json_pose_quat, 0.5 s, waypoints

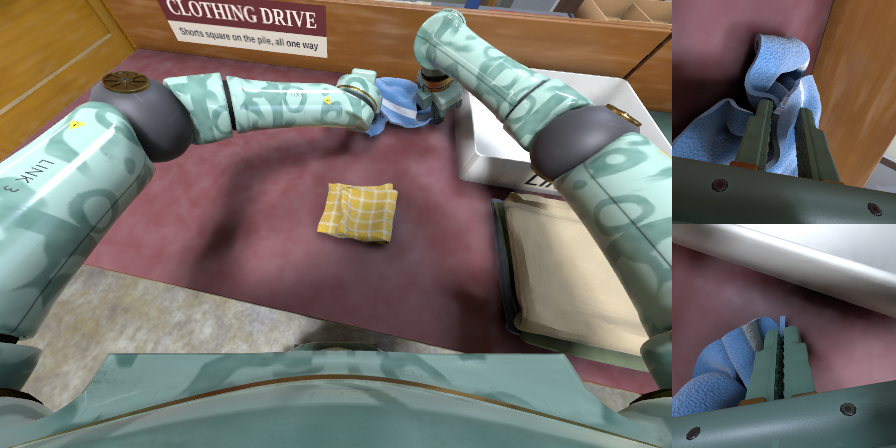R 720 -267 17, 20 -39 -90, -94 -34 -6, 3. L 729 -69 60, 84 -19 -50, 49 -12 87, 20. Base. Head 0 62. Camera 197 0 406, 47 0 -88, 0 -100 0
{"right": {"position": [0.720, -0.267, 0.017], "rotation": [0.104, 0.794, -0.565, 0.198], "gripper": 0.003}, "left": {"position": [0.729, -0.069, 0.060], "rotation": [0.390, 0.679, 0.539, 0.313], "gripper": 0.020}, "base": [0.000, 0.000, 0.000], "head": [0.001, 1.083]}

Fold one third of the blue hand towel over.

{"right": {"position": [0.720, -0.267, 0.013], "rotation": [0.104, 0.795, -0.564, 0.196]}, "left": {"position": [0.721, -0.068, 0.061], "rotation": [0.307, 0.718, 0.572, 0.250], "gripper": 0.029}}
